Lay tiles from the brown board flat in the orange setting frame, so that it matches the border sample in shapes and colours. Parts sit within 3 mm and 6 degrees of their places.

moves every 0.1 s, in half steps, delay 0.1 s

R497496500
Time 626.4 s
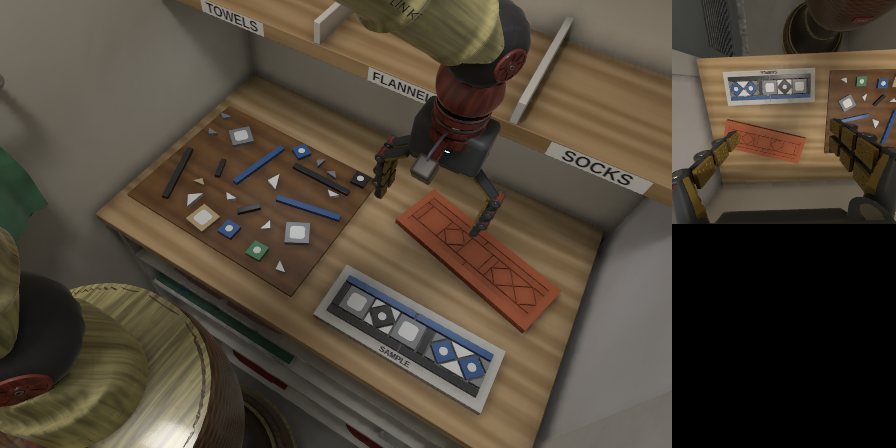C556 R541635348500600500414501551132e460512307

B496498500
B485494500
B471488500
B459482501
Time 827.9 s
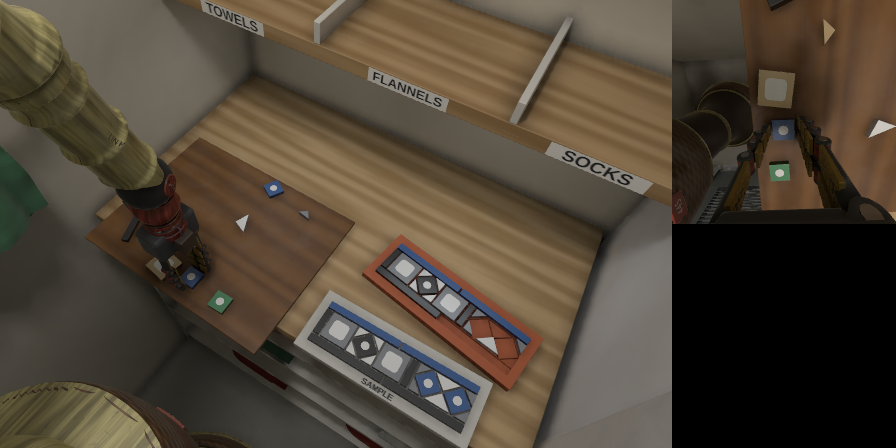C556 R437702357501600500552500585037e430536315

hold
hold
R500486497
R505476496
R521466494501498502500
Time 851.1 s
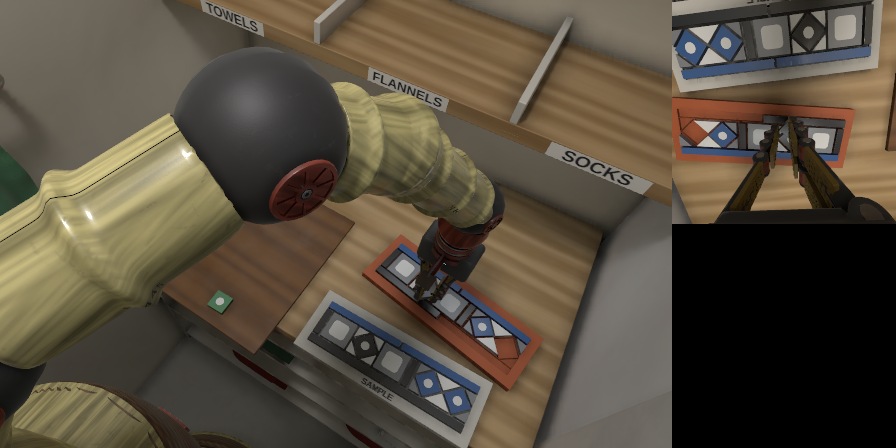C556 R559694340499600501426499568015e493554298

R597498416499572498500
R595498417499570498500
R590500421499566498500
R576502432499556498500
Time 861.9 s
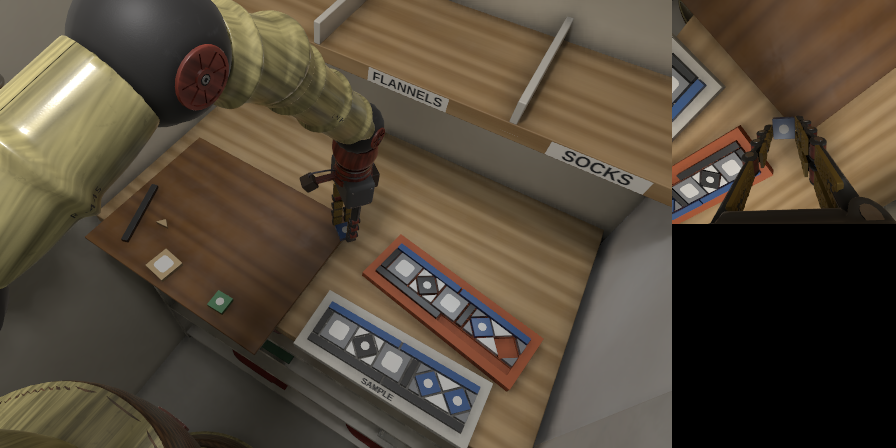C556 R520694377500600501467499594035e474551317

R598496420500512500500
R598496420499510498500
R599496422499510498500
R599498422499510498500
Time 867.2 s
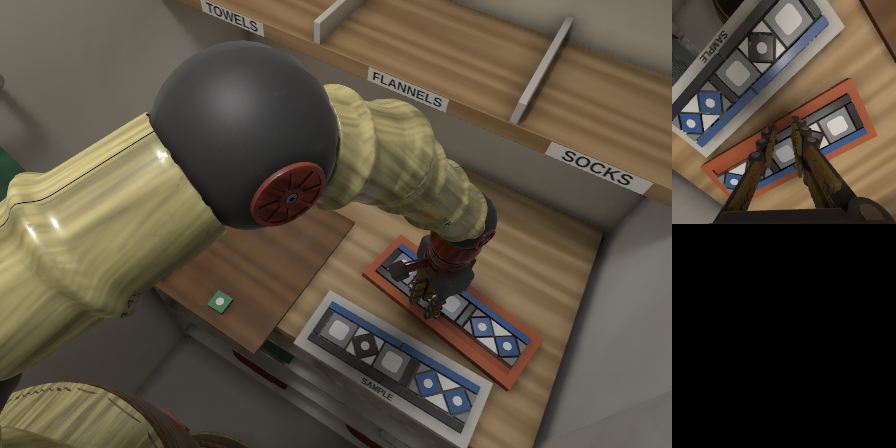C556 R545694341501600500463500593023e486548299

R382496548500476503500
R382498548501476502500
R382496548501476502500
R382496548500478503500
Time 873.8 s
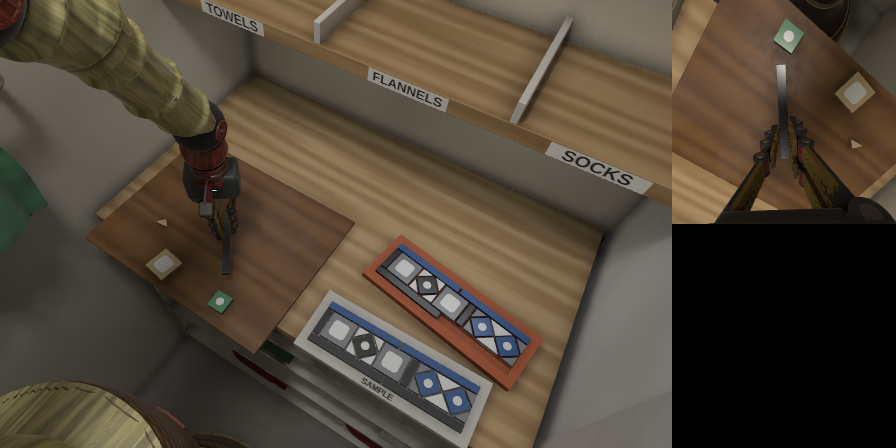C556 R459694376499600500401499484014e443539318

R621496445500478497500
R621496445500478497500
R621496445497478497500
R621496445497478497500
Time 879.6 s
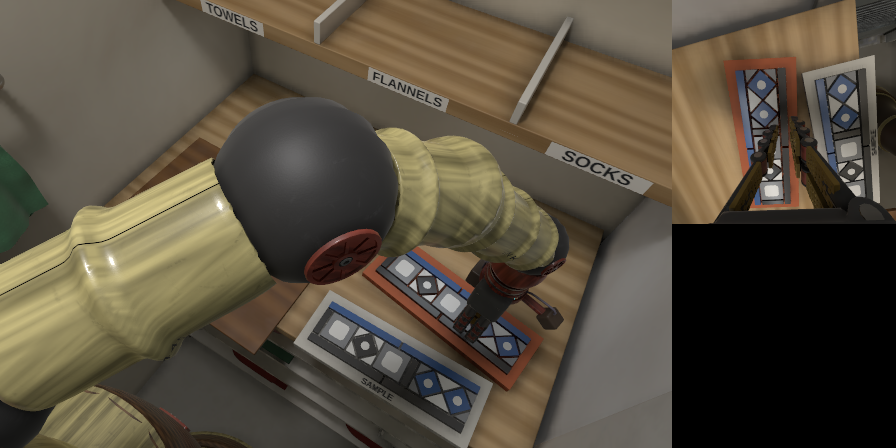C556 R570686327500600500434500425019e496550290

R494436515500500500540
R494466515498500501540
R495486517498500501540
R497496515500500500540
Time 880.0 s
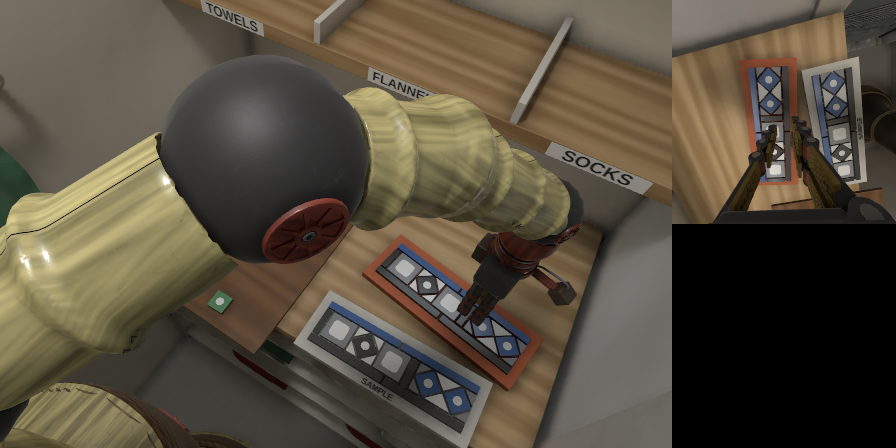C556 R569678331500600500434500425030e493546291

R496496511500500500540
R495494507500500500540
R494496502502500499540
R496496501502500499540
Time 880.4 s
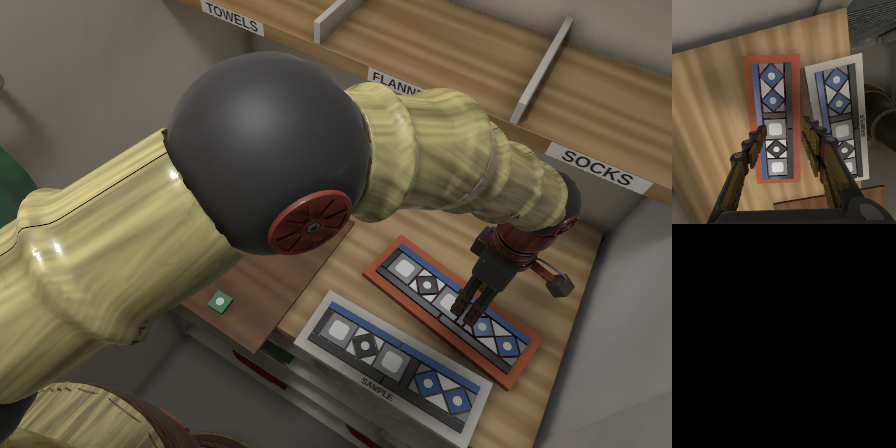C556 R569678333500600500434500425065e493547292

R497496500500500500535
hold
hold
hold
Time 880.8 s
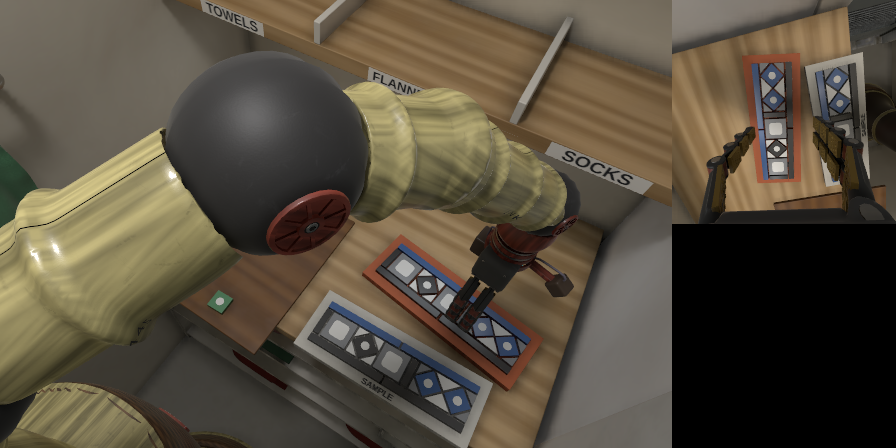C556 R569678333500600500434500425100e493547292

R496496498
hold
hold
R489496496
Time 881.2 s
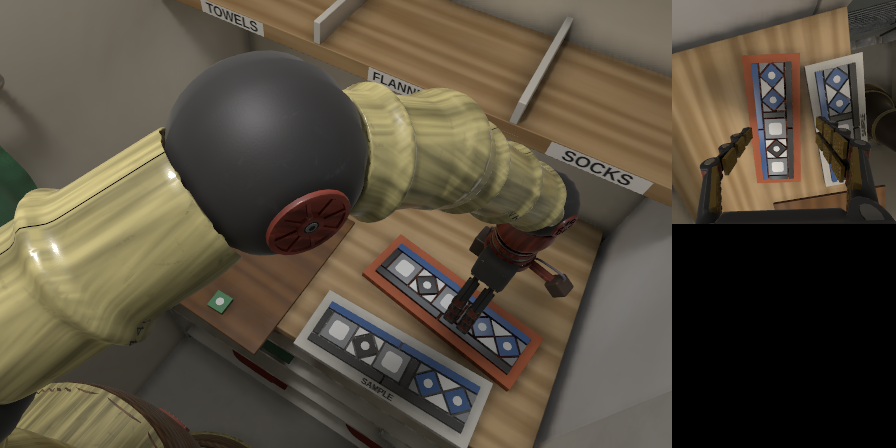C556 R569678333500600500434500425100e493547292

R479496494500500500460
R466496489500500500460
R456500487500500500460
R449512485
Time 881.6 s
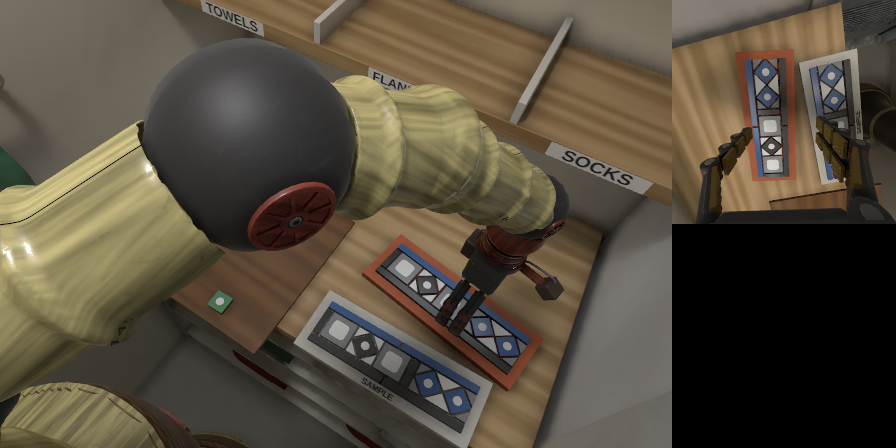C556 R563678331500600500434500425098e489543291

R452526485500502500460
R459544487500502500460
R466558489500500500460
R477562493500500500460
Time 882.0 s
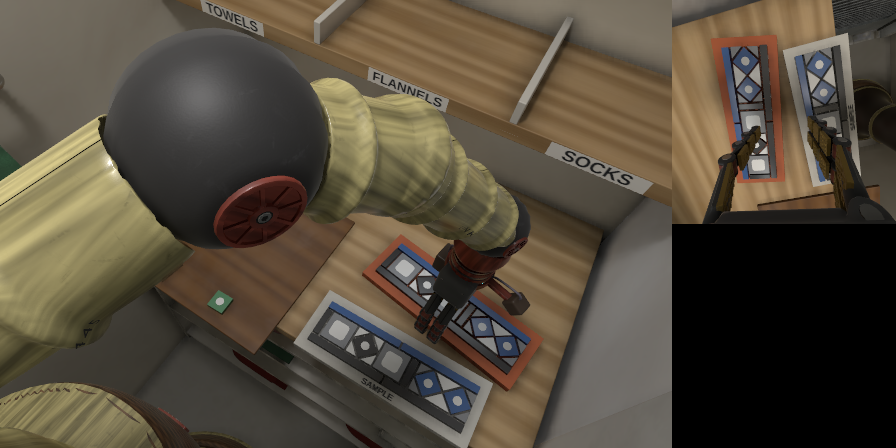C556 R554687329501600500433501425067e488544291

R486558496500500500460
R493542498500500500460
R493528498500500500460
R497510500500500500461
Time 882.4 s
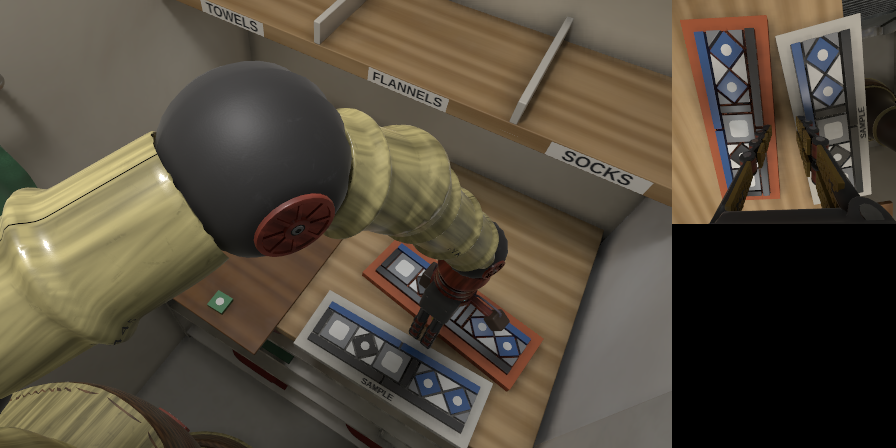C556 R553698328500600500433500425030e491550293

hold
hold
hold
hold
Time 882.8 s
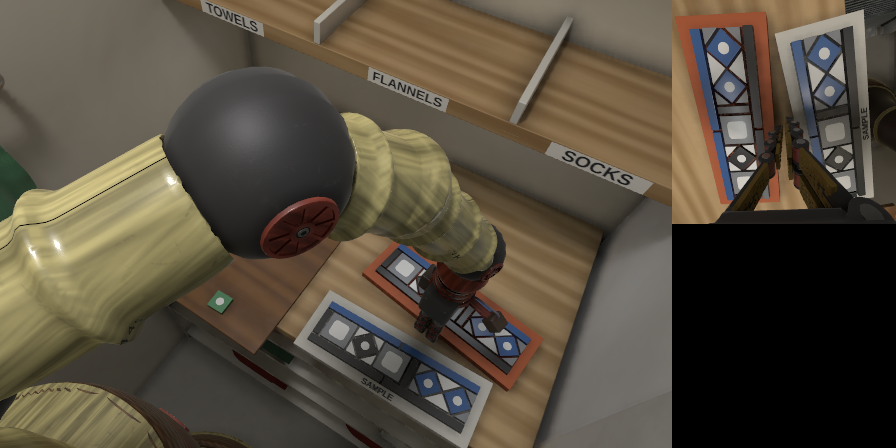C556 R553698328500600500433500425000e491550293

R497508500
R497520500
R496524498
R499518498
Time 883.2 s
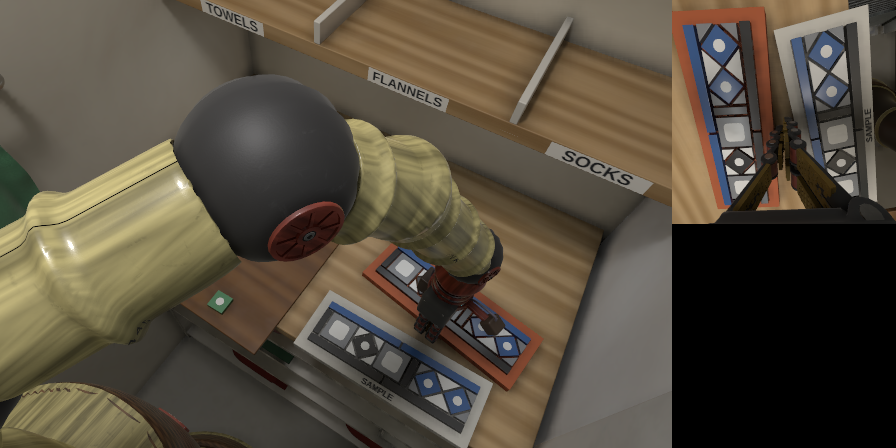C556 R553702328500600500433500425000e493553294

R497512500
R497508500
R500502503
R501498504
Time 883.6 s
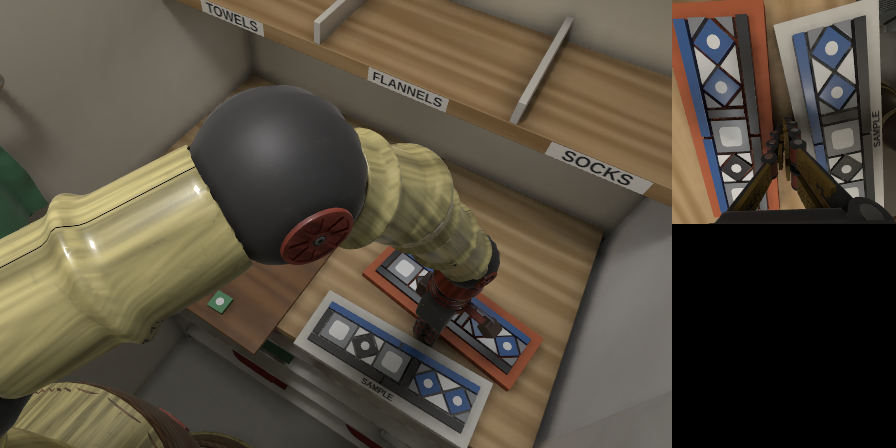C556 R553705328500600500433500425000e494555295

R502496506
R504496505
R509496511
R519496523
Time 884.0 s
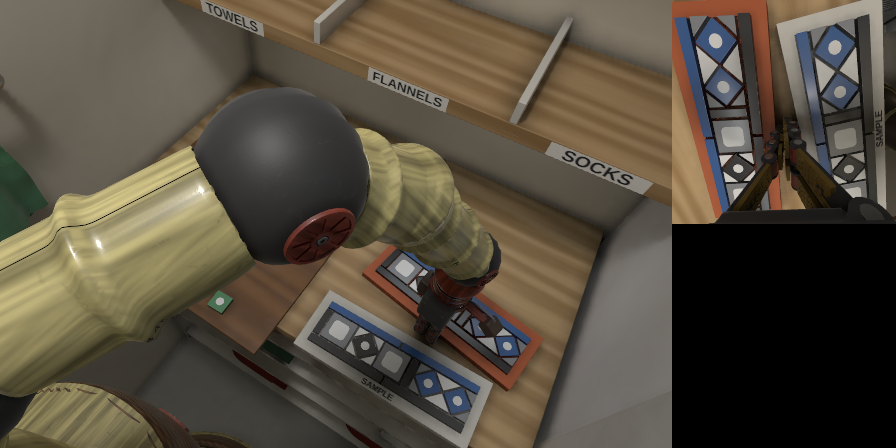C556 R553705329499600499433499425000e494555295

R536496541
R550498555
R554498559
R554498559
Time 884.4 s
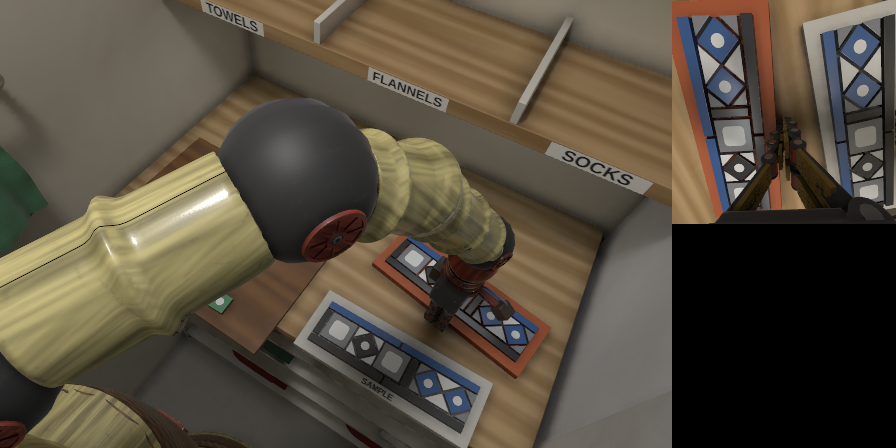C556 R561704338499600499433498425000e498562300

R552498558
R551498556
R543498550
R536498541
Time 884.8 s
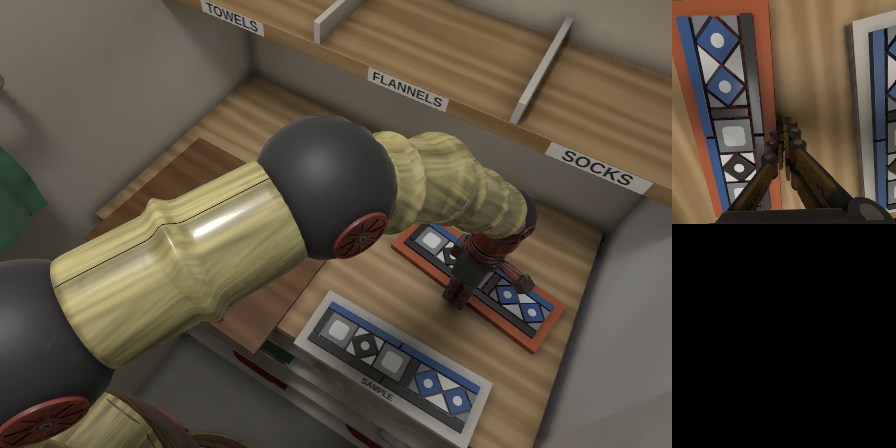C556 R571704349499600499433498425000e502570305

R523498528
R514496517
R501486504
R496472498
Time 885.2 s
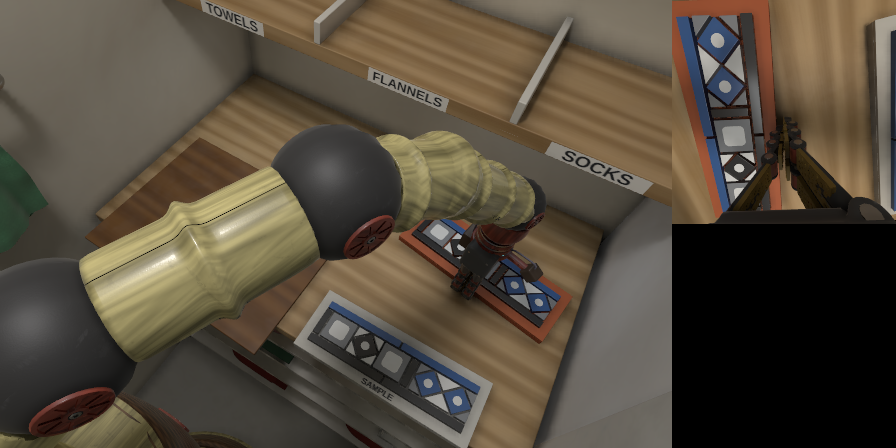C556 R574704352499600499433499426000e503572306

R492454494
R490448490
R491464489
hold
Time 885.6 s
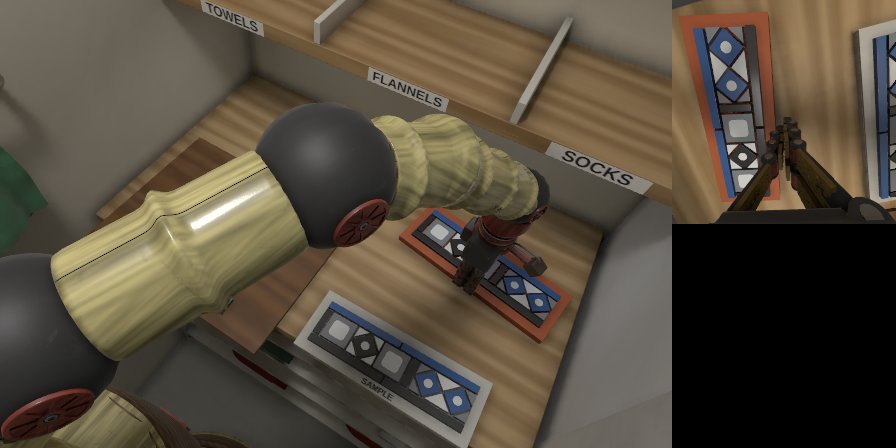C556 R573696351500600500433500425000e500565304

hold
R498498501
R496496498500498500500
R483494486
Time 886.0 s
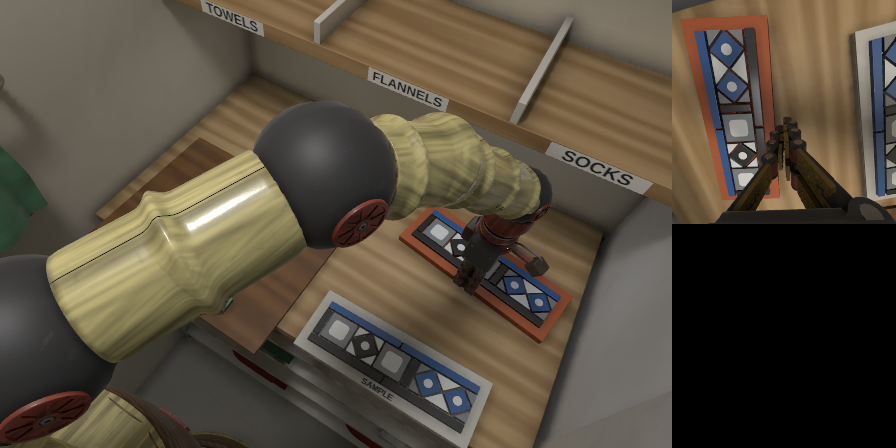C556 R573696350500600500434500425000e500565304

R469496468500498500500
R451494447502494499500
R435496427500492500500
R424496417500492500500
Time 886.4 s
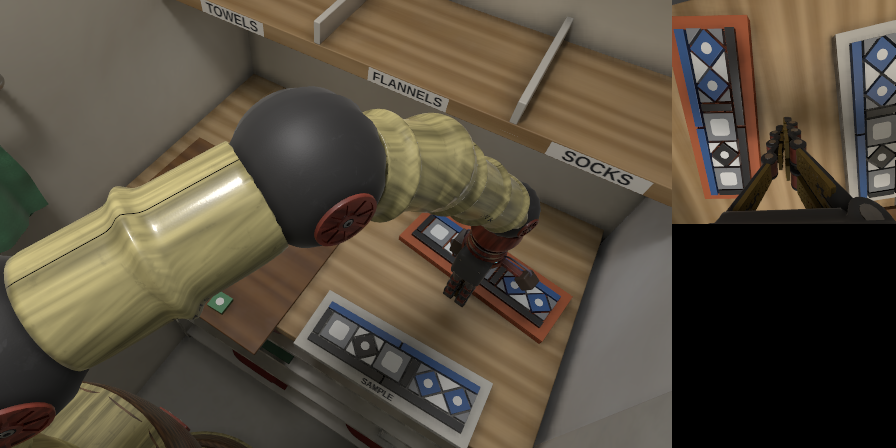C556 R564696340500600500436501423000e495556298

R422496414500492500500
R422496414498492501500
R421496412498492501500
R421498412498492501500
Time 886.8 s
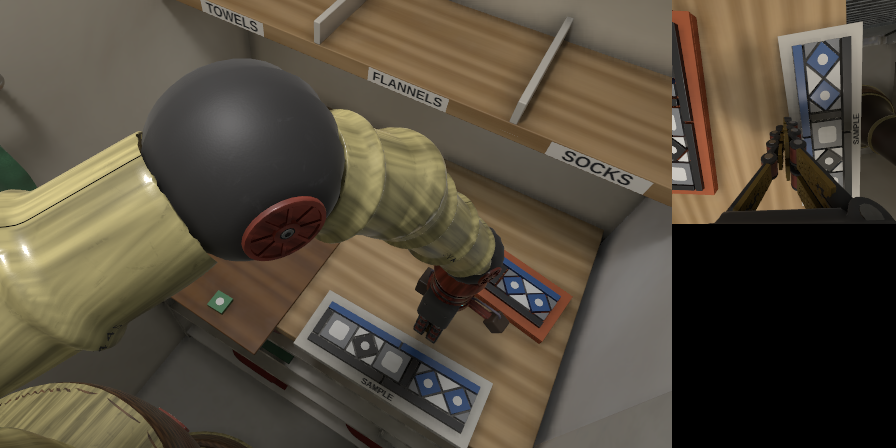C556 R547696322501600501441501419000e488545289

R422498414498492501500
R423498416498492501500
R427500417498492501500
R437502430498494501500
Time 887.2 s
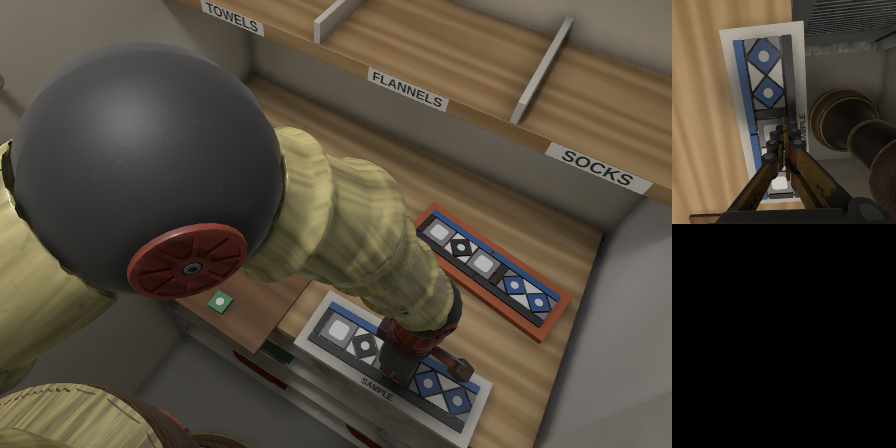C556 R531696303501600501446501416000e481538280

R450504445498494501500
R467504465
R480504482
R492500494
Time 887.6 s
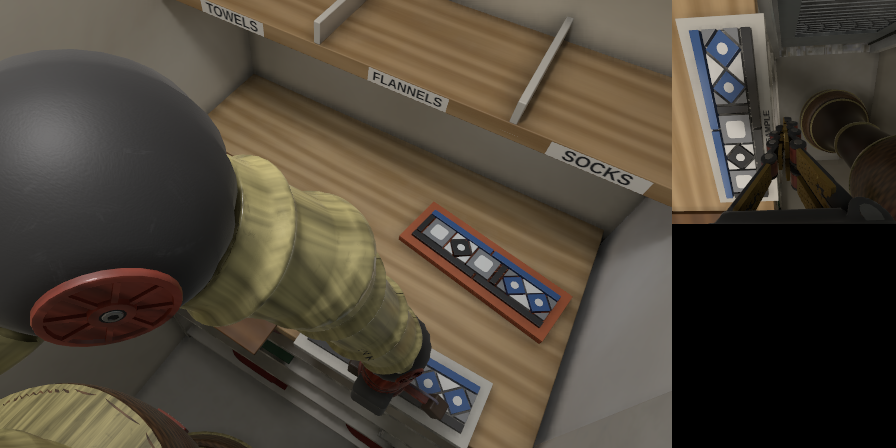C556 R524698295500600501448501414000e478536276

hold
hold
R497510500500498500500
R499522498
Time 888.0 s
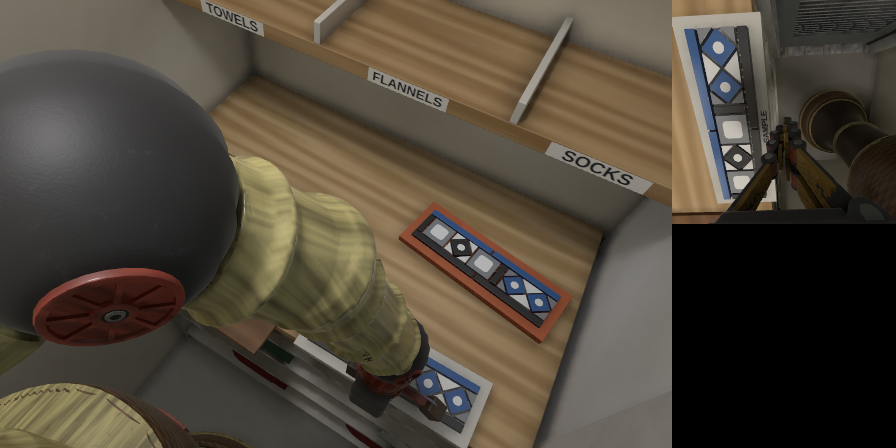C556 R524699295500600500449500414000e479537276

R499526498
R499520498
R497512500
R498506501
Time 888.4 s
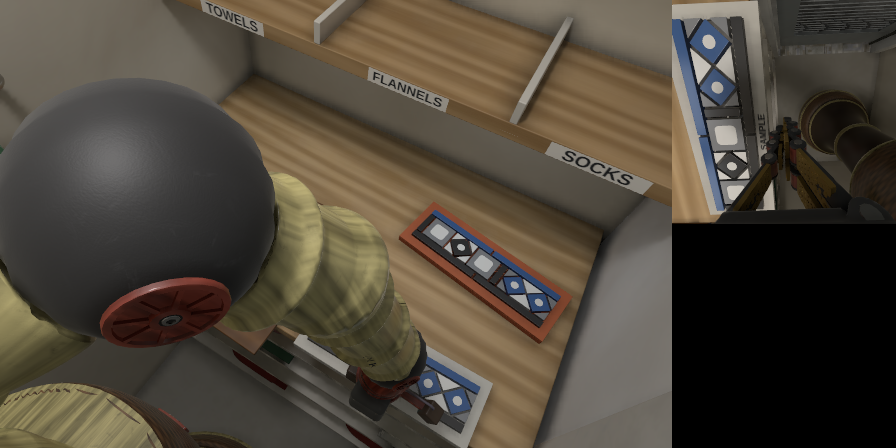C556 R524704295500600500449500414000e482540278

R501500507
R506498513
R507496515
R507498515
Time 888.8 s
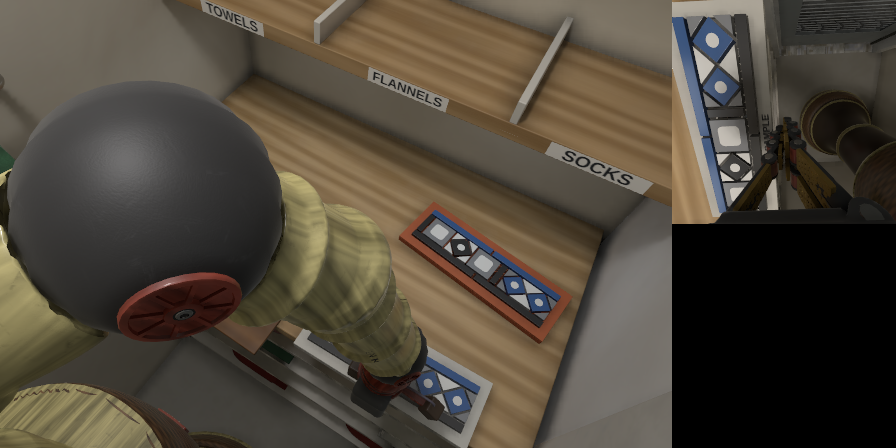C556 R525705297500600500449500414000e483541279

R513496523
R523496538
R533500556
R537500561
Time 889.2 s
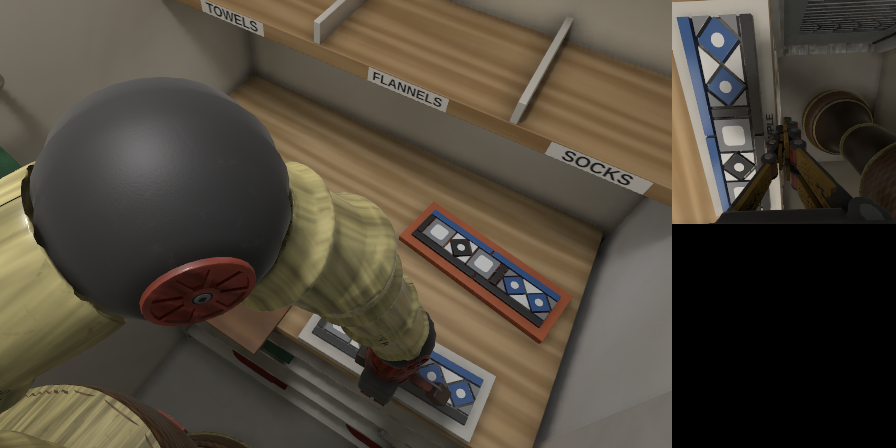C556 R529704304499600500449500414000e484543283

R529500548
R516498526
R502486506
R495472494
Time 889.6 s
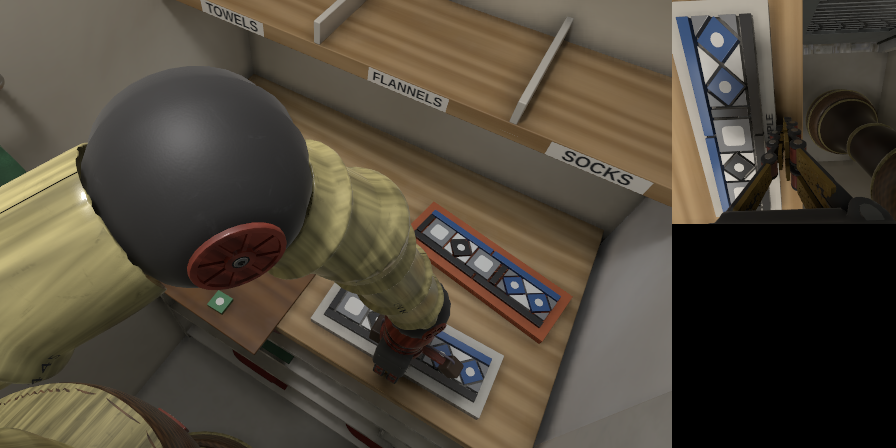C556 R533704310499600500449500414000e485544286

R491456489
R490454488
R494468492
hold
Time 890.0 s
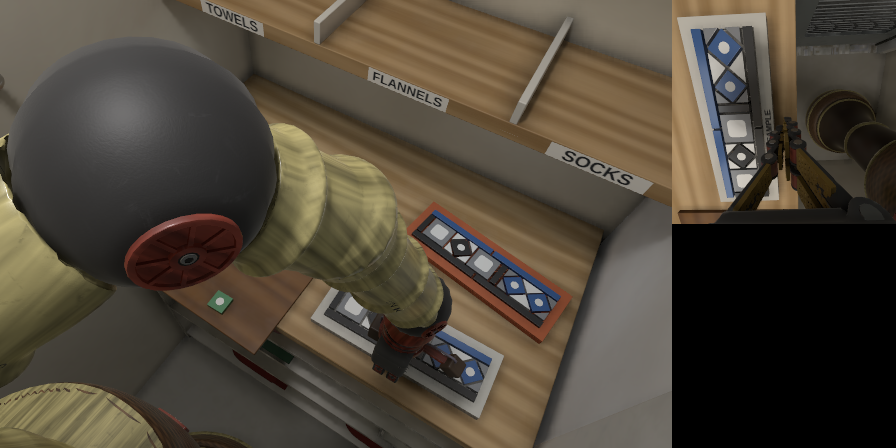C556 R532696308500600501449501414000e481538283

hold
hold
hold
hold
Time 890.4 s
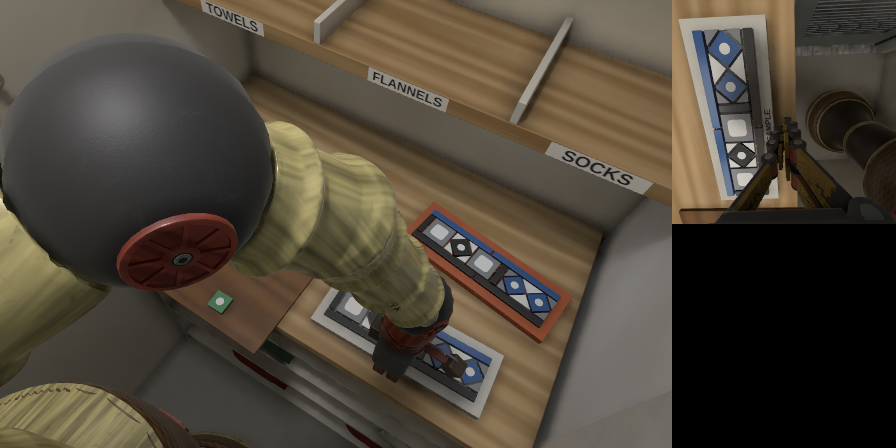C556 R532696308500600500449500414000e481539283

R478494505500494500500
R455492511500486500540
R426488520499474498540
R401488527500466500540
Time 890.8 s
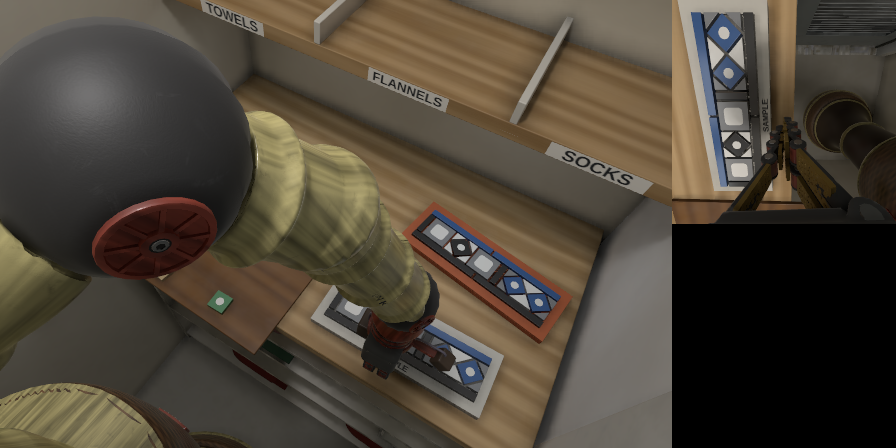C556 R524695311500600500458500409000e476536284

R384492532500460500540
R380496533500460500540
R381496535501458502540
R382498532501458502540
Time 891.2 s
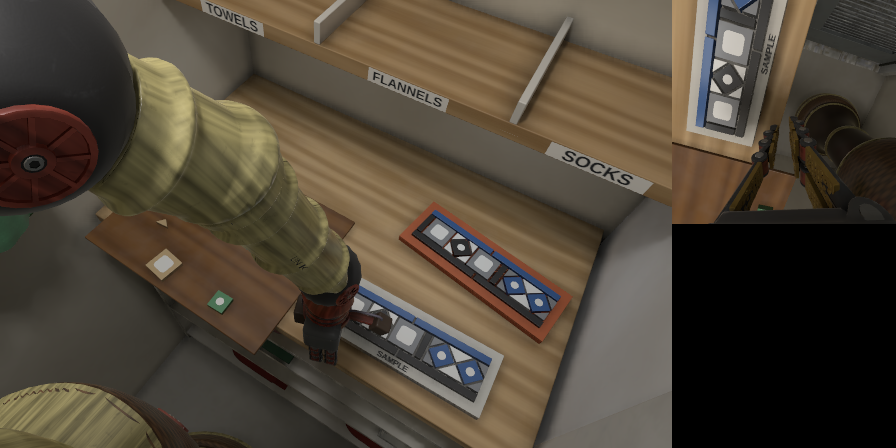C556 R499695318501600500487500401026e463531289

R382498532501458502540
R380498533501458502535
R380498533500458503500
R382498532501458504500
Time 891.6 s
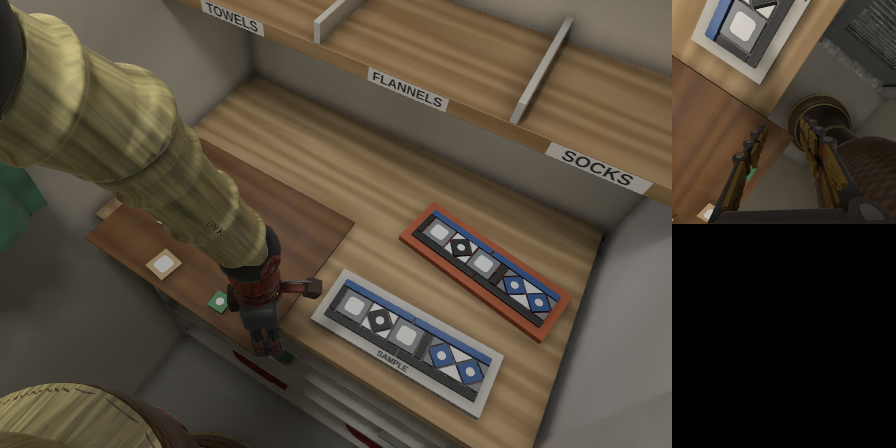C556 R474695326502600499518499402062e449529294

R383498534501458504500
R383496534503458503500
R382498532501460502500
R382498532500460503500
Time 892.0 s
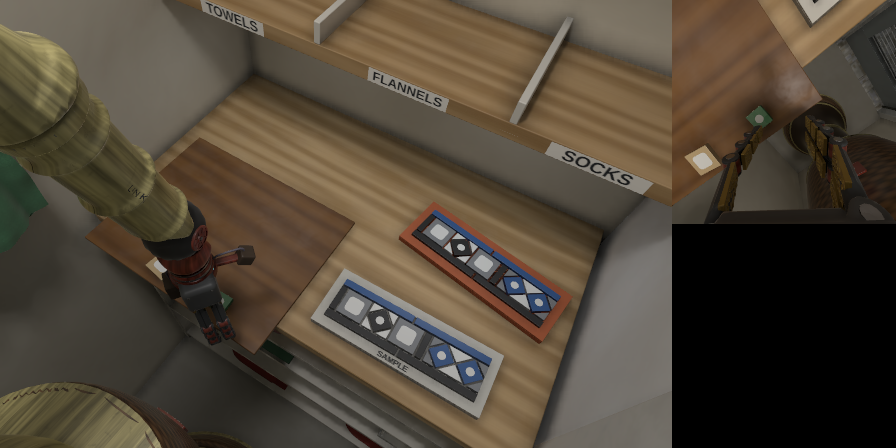C556 R449695334502600500547499412069e435528298

R386500534501460504500
R392504532501460504500
R405508526501466504500
R424510521501474504500
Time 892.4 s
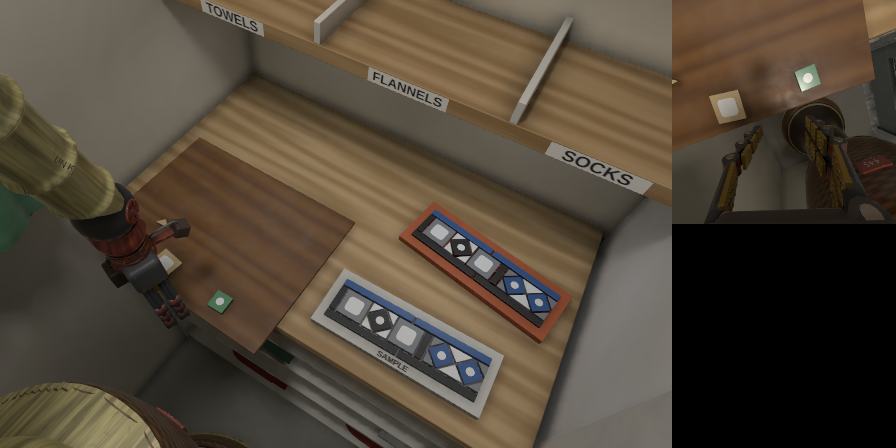C556 R425696340502600500569498428069e422529303

R452510514501482504500
R475510507
R493508501
R499504498501500502500
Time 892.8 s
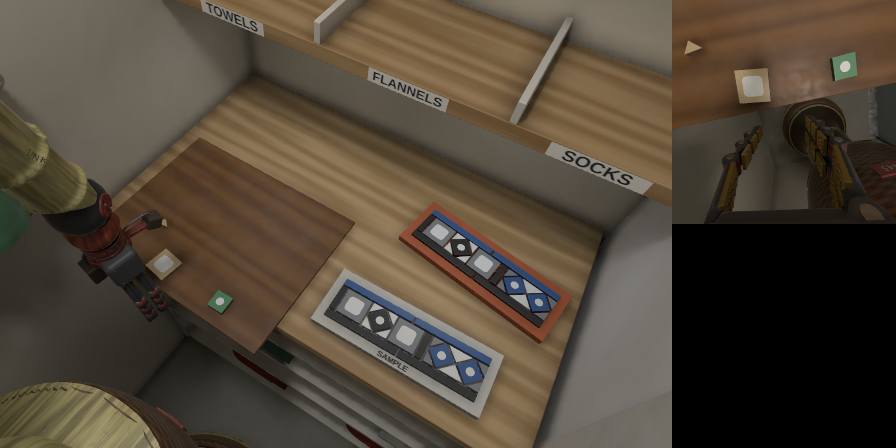C556 R418699343501600500575499434069e418531306

hold
hold
hold
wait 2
R503498497
